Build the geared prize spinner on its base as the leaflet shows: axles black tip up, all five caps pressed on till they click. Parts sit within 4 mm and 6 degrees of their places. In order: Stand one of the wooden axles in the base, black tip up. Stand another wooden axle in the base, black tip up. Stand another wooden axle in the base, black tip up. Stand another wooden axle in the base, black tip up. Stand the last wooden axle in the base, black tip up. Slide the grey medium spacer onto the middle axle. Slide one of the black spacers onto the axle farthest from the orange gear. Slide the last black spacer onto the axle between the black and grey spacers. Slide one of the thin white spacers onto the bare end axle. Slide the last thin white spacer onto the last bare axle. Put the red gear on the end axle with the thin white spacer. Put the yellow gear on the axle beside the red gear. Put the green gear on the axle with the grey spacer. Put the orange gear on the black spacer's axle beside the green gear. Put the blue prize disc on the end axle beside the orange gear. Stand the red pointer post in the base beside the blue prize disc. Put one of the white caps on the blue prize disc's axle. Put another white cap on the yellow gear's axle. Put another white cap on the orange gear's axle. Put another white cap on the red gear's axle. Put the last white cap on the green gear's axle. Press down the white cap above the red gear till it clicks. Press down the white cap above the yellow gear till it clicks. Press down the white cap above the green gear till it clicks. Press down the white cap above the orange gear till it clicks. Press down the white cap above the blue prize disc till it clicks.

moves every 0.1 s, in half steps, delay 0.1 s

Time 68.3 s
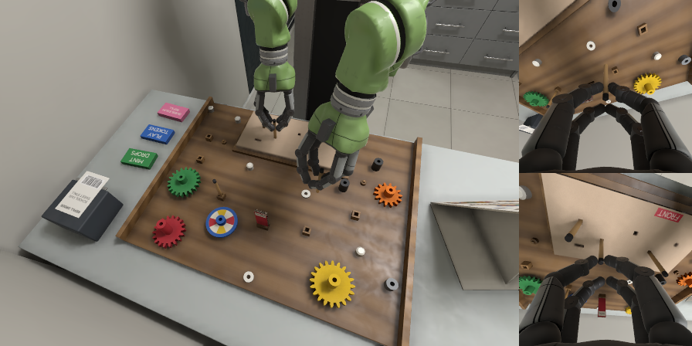C557 R499620364498596472599499488010t518481647i518507647m482508648r482491647e493586455 L517606316473594478562500422005t518510647i518490647m482493646r482507646e566587385

R469448466t500500499 L553530633502530499500
R443470435t500503500 L552540629502528499500
R421490409t500504501m500502500 L549542621502522499500
R409504396501500502500i500501500 L544538607503518498500
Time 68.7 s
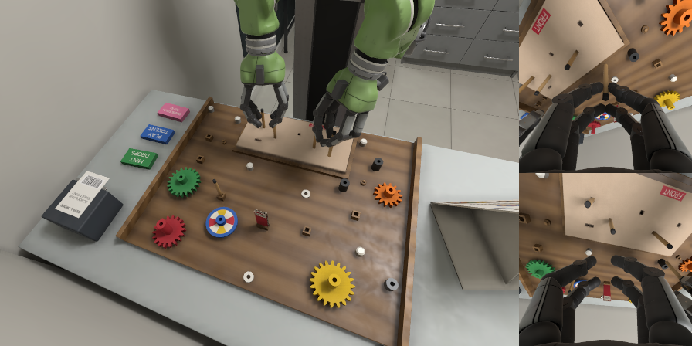C557 R491611356498596472599499488019t518481646i518516646m482516647r482484646e493582446 L528612343470594483546499411005t518510647i518490647m482493646r482507646e579594406

R404516392t500502500 L533532583502512499500
R404520392501500502500 L522524556503506500500
R412522401 L511514532
R422522413500500503500 L504506512502502499500
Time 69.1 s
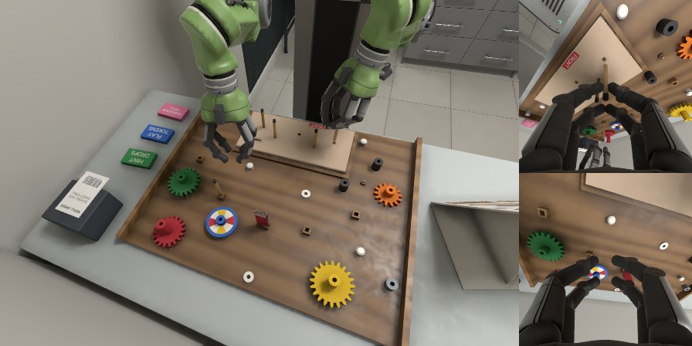C557 R471614334498597475599499489017t518483647i518517646m482517647r482483646e488579424 L534618358468594486540500408005t518510647i518490647m482493646r482507646e589597422

R442520436
R463516458
R484508482
hold
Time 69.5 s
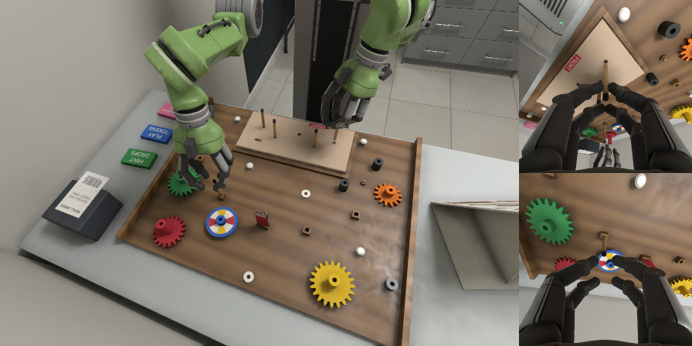C557 R461618321498597475599500489017t518483647i518517646m482517647r482483646e482576410 L534618358469594487540500408005t518510647i518490647m482493646r482507646e589597423

R501500502
hold
hold
hold
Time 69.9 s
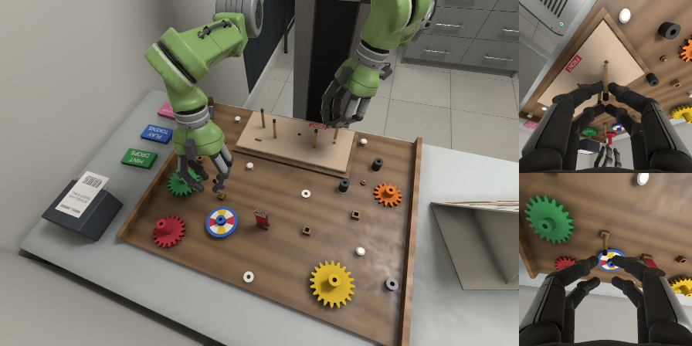C557 R461619321497597474599500489017t518483647i518517646m482517647r482483646e482576409 L534618358469594487540500408005t518510647i518490647m482493646r482507646e589597423

hold
hold
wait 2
R501512504 L501508502
R501528504 L502516503498500501500
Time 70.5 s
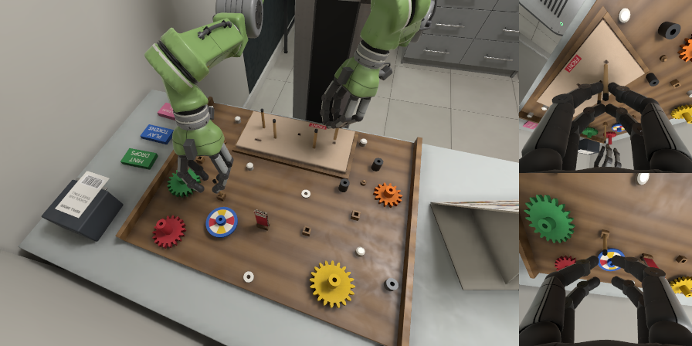C557 R461619321497597474599500489017t518483647i518517646m482517647r482483646e482576410 L534618358469594487540500408005t518510647i518490647m482493646r482507646e589597423

R501538504 L502522503
R501536504 L501520502
R500526503
R501516502 L501504502
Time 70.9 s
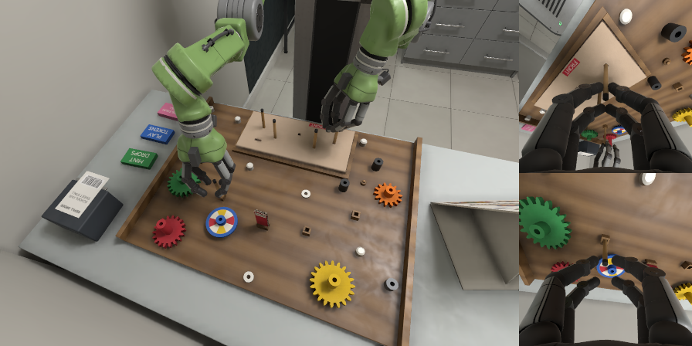C557 R461625321497597475599500489017t518483647i518517646m482517647r482483646e482579411 L534622358468594486540500408005t518510647i518490647m482493646r482507646e590599425

hold
hold
hold
hold
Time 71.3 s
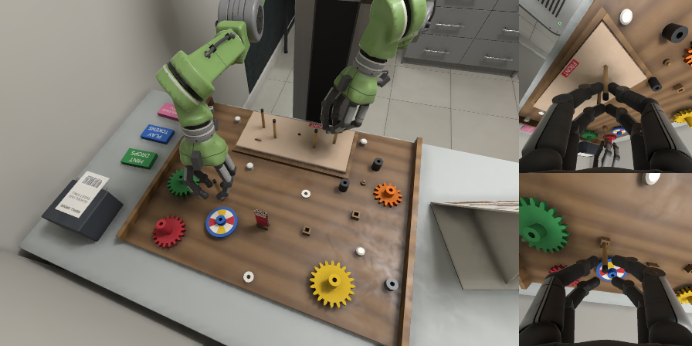C557 R461628321497597474599500489017t518483647i518517646m482517647r482483646e482580411 L534623358468594486540500408005t518510647i518490647m482493646r482507646e591599425

Rt500503500i500498500m500497500r500502500 L501510502
Rt500505500i500495500m500495500r500505500 L500520503
Rt500505500m500495500 L500516503
Rt500505500i500495500m500495500r500505500
Rt500505500i500495500m500495500r500505500 L501500502
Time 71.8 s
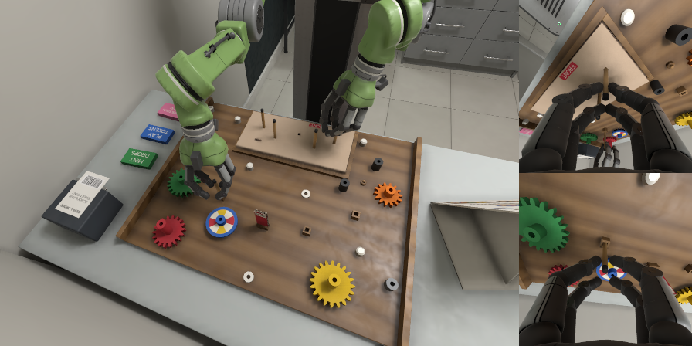C557 R461628321497597474599500489009t518488647i518513647m482513647r482487646e482580411 L534626358468594486540500408005t518510647i518490647m482493646r482507646e591600426

Rt500505500i500495500m500494500r500505500
Rt500500499i500500499m500494500r500505500
Rt500499499i500500499r500505500
Rt500505498i500494498m500496498r500503498
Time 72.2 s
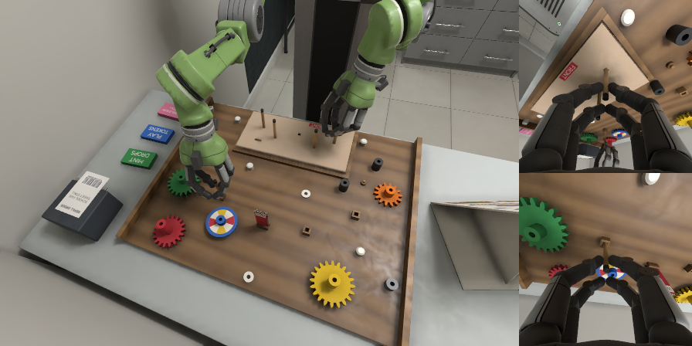C557 R461627321497597474599500489005t518490647i518512647m482507647r482492647e482580411 L534626358468594486540500408005t518510647i518490647m482493646r482507646e591600426

Rr500503498
hold
Ri500494498
hold
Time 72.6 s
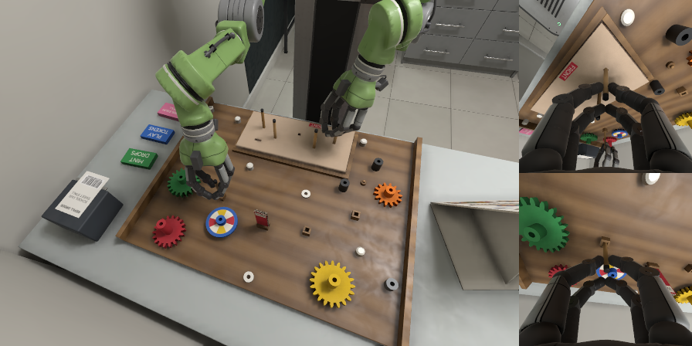C557 R461627321497597474599500489004t518491647i518511647m482506646r482493646e482580411 L534626358468594486540500408005t518510647i518490647m482493646r482507646e591600426

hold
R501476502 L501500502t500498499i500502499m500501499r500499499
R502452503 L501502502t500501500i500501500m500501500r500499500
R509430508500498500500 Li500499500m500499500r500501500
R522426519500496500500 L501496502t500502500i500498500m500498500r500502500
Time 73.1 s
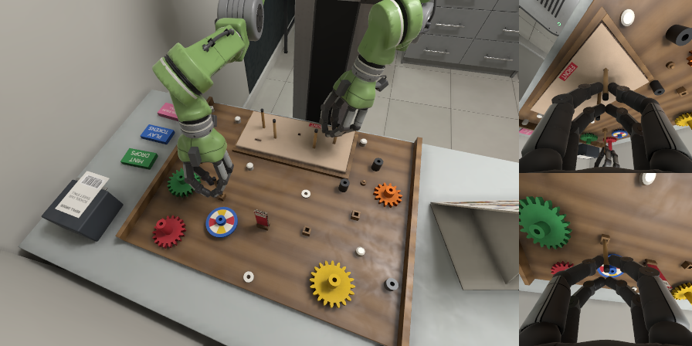C557 R461623321497597474599500489004t518491647i518511647m482506646r482493646e482578411 L534626358468594486539500408006t518510647i518489647m482493646r482507646e591600426

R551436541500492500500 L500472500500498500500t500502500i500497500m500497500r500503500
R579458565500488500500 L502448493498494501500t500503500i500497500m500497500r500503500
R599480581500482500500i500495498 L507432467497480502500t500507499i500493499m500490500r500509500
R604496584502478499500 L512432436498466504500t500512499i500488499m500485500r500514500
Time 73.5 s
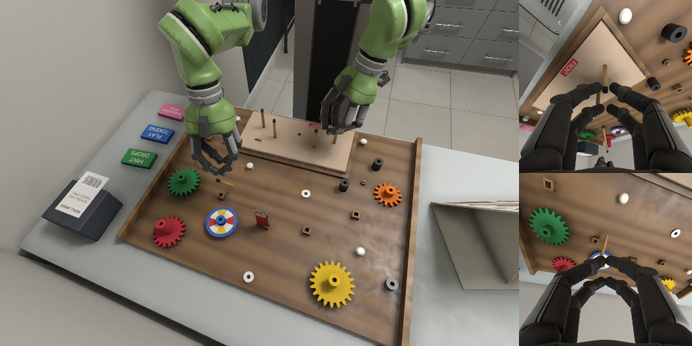C557 R470611329498596473600500494000t518494646i518508646m482506646r482493646e486576417 L534621357468594485541499409011t518513647i518487647m482491646r482510646e590599425

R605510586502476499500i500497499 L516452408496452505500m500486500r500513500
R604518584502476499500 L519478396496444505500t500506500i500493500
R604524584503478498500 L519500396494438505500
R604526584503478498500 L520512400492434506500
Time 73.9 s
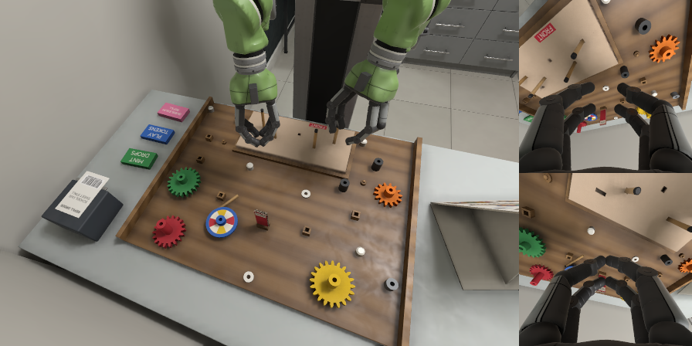C557 R491611346502596473600501509000t518494646i518507646m482506646r482493646e493580434 L537611340472592474567500426033t518525646i518476646m482476646r482523646e583597413

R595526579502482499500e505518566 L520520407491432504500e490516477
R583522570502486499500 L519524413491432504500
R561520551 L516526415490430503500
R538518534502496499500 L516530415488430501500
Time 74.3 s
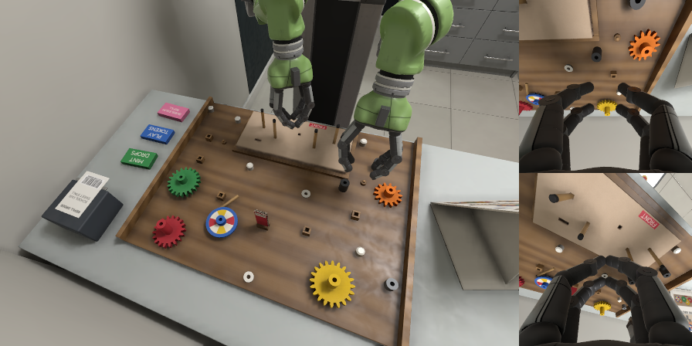C557 R511616361505596474598501522000t518494646i518507646m482506646r482493646e494583449 L542615320484590459593500464034t518525647i518475646m482475646r482524646e579599405

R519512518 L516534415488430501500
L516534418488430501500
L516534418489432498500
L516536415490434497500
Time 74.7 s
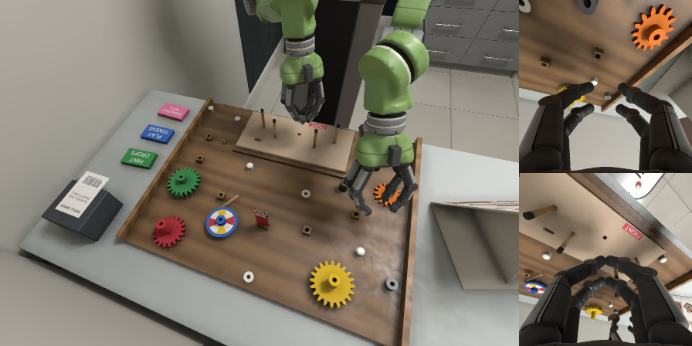C557 R516618366506596474597500523000t518494646i518507646m482506646r482493646e494584452 L546621302506587451599500513034t518525647i518475646m482475646r482524646e574600395

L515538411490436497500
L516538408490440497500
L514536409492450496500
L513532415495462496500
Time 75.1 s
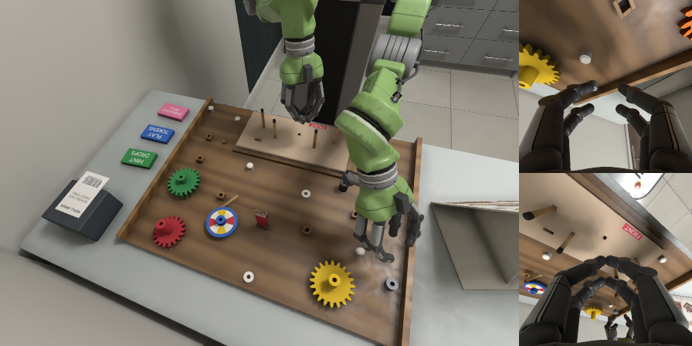C557 R516618366506596474597500523000t518494646i518507646m482506646r482493646e494584452 L550629283530584455583500556034t518525647i518475646m482475646r482524646e565595378

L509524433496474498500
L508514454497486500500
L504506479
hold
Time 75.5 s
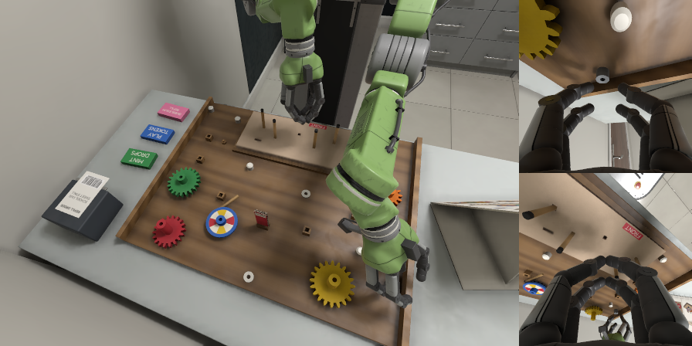C557 R516619365506597475597500523000t518494646i518507646m482506646r482493646e494584452 L553634269541582461570499572034t518525647i518475646m482475646r482524646e560585364

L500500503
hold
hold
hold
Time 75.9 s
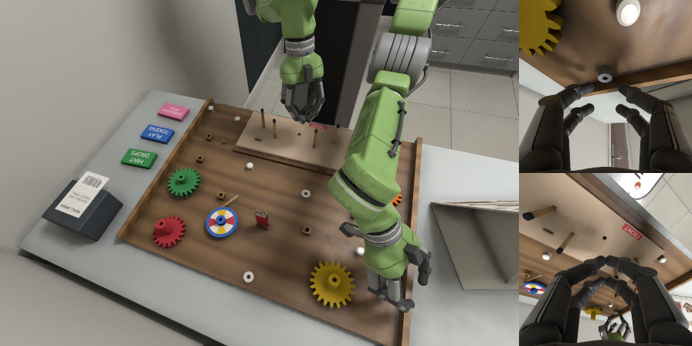C557 R516618366506597474597500523000t518494646i518507646m482506646r482493646e494584452 L553635268541582460570500572034t518525647i518475646m482475646r482524646e560584363

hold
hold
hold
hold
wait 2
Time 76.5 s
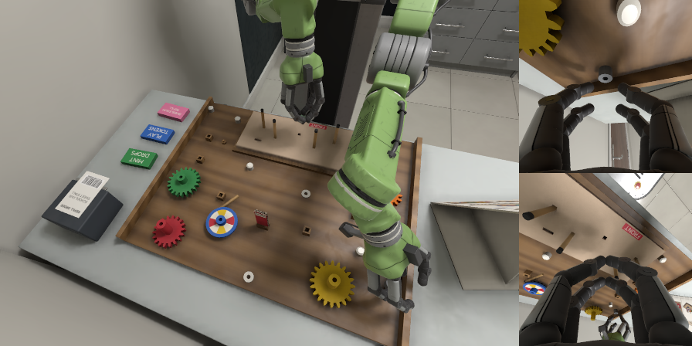C557 R516618366506597475597500523000t518494646i518507646m482506646r482493646e494584452 L553635268541582460570500572034t518525647i518475646m482475646r482524646e560584363

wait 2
R491492492501492502500t500502499i500496499m500496498r500504498 L497512502
R479486478503482500500 L495524504
R469480466506466501500 L496526505
R464478459508452504500 L500516503
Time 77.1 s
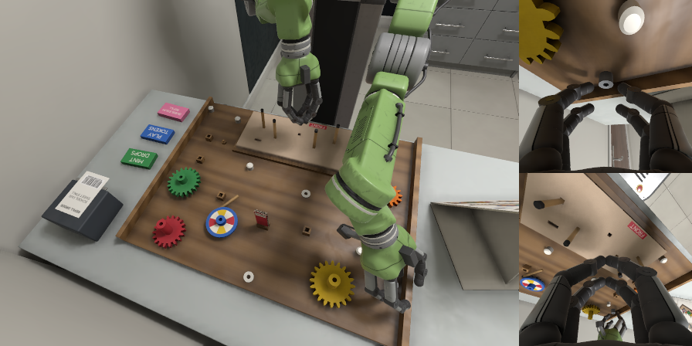C557 R513617363508597477595500531000t518494646i518507646m482506646r482493646e494583450 L552638268541582460570500572034t518525647i518475646m482475646r482524646e560584363

R462476456509442506500
R460478457508438507500 L501500502
R461482462506444505500
R463488465505454506500
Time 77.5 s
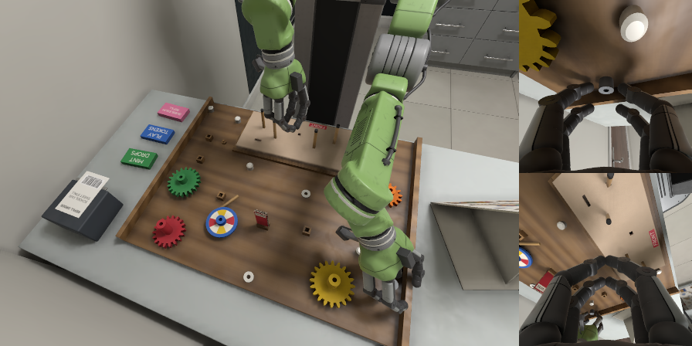C557 R505613354512598487574500567000t518494646i518507646m482506646r482493646e494579436 L552640268541582460570500572034t518525647i518475646m482475646r482524646e560585363

R471496472504470505500
R480502480501482504500
R490504493
hold
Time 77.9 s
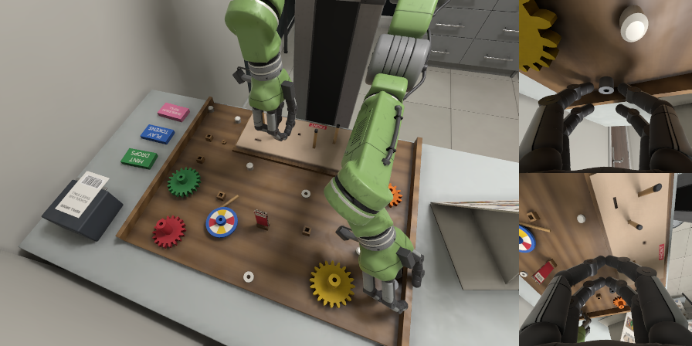C557 R500612348511599492559500581000t518494646i518507646m482506646r482493646e493576426 L552640268541582460570500572034t518525647i518475646m482475646r482524646e560585363

hold
hold
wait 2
Rt500499501i500501500m500500499r500499500
Rt500483505i500517505m500517505r500483505
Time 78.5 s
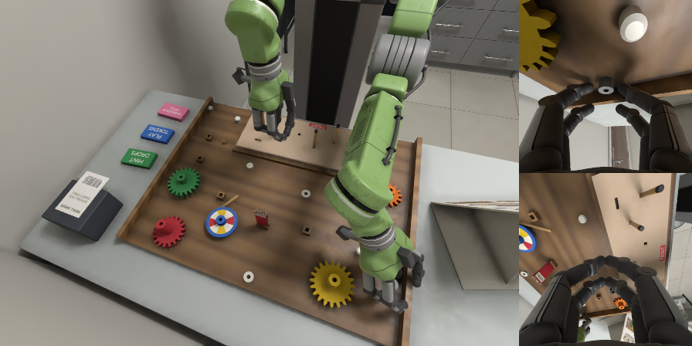C557 R499613348511599492559500580000t518494646i518507646m482506646r482493646e493577426 L552640268541582460570500572034t518525647i518475646m482475646r482524646e560585363

Rt500462507i500542506m500543506r500467506
Rt500445502i500550504m500551504r500446503
Rt500457498i500549496m500550496r500457499
Rt500472494i500533493m500533493r500465494
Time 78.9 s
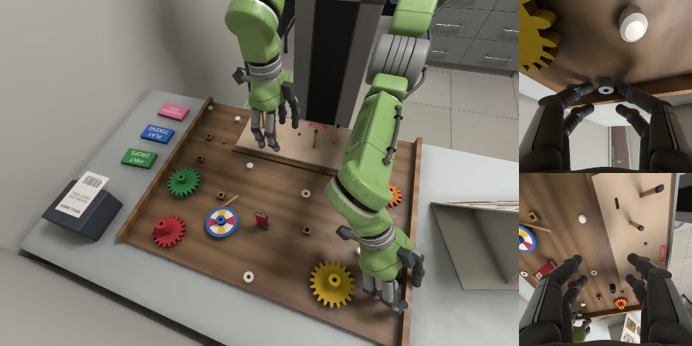C557 R500612348511599492559500580085t518448652i518549653m482549653r482452653e493577426 L552639268541582460570500572034t518525647i518475646m482475646r482524646e560585363

Rt500485496m500519495r500481495
Rt500491497
Rm500503499
R498500501t500502499i500498500m500498500r500500499 Lt500499500i500501500m500501500r500499500
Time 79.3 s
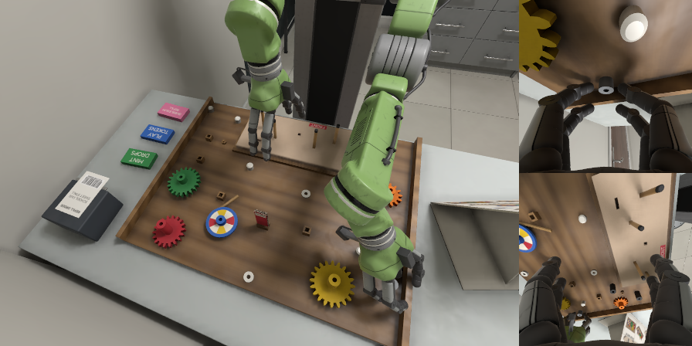C557 R500613348511599492560500580126t518426647i518574646m482574647r482427647e493577426 L552640268541582460570500572034t518525647i518475646m482475646r482524646e560585363

R492506493500494500500t500514500i500492500m500492500r500507499 Lt500493500i500507500m500507500r500494500
R481516482500486500500t500513500i500487500m500488500r500511500 Lt500492500i500508500m500508500r500492500
R469530473501472502500t500510500i500488500m500489500r500511500 Lt500496499i500506499m500505499r500495499
R462540466502458503500t500506500i500489500m500489500r500511500 Lt500499500i500501500m500501500r500500501
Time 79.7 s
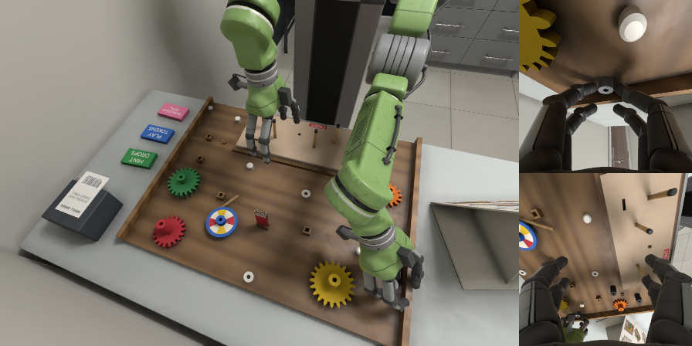C557 R497615346511599493554500584108t518439647i518563647m482564647r482436647e493577424 L552639268541582460570500572022t518518647i518481646m482481646r482519646e560585363

R460546467501444504500t500504500i500488500m500489500r500511500 Lt500496500i500504500m500504500r500496500
R461546469499436506500t500504500i500488500m500489500r500511500 Lt500496501
R462546473499432506500t500505500i500488500m500489500r500511500 Lt500499500
R464546475499432506500t500507500i500488494m500489497r500511497 Lt500498499i500504498m500502499r500497499
